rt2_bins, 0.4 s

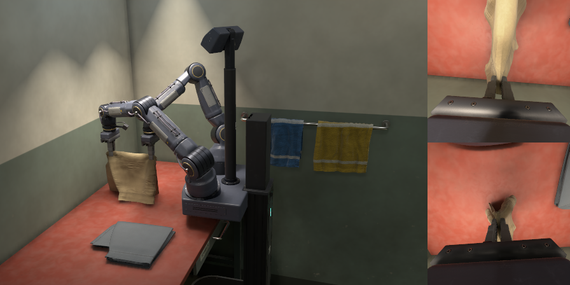R 378 -12 1052, 0 0 -100, 0 100 0, 7. L 598 -11 1052, 0 0 -100, 0 100 0, 11. Base. Camera -479 1758 1768, 27 -91 -32, -96 -28 -2

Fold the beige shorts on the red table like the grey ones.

0 124 128 163 128 128 128 237 123 128 163 128 128 128 241 128 128 128
